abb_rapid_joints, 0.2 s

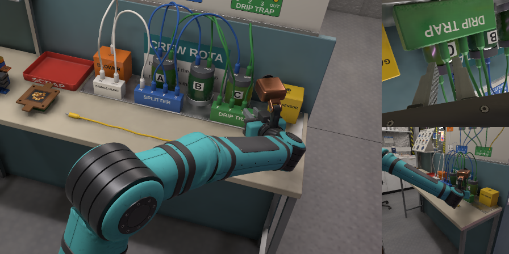R joints 22 18 101 91 61 -117, 901 -124 94, 73 65 -22, -66 75 0, 20. Camera -41 -331 860, 69 29 -67, 45 -89 7
MoveAbsJ [21.6,17.6,101.3,91.5,60.6,-116.6], vmax, fine, tool0;
g_MoveTo 20.3;

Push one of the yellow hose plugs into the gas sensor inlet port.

MoveAbsJ [24.9,15.9,101.0,82.7,65.2,-112.7], vmax, fine, tool0;
